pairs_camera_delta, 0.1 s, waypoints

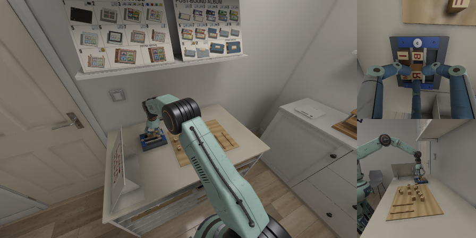R -171 98 866, -3 69 72, -14 71 -69, 25, tips 0 -20 132, 18 10 133, -18 10 132. Base. Camera 722, 0 -76 -65

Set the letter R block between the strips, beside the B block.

position x=-1 y=+1 z=+2 rotation rx=+0.1 ry=-0.6 rz=+0.1 grip=-14 thumb thumb_x=+0 thumb_y=+6 thumb_z=-4 index index_x=-9 index_y=-5 index_z=-6 middle middle_x=+10 middle_y=-5 middle_z=-6 | base forward=+0 left=+0 turn_left=+0.0
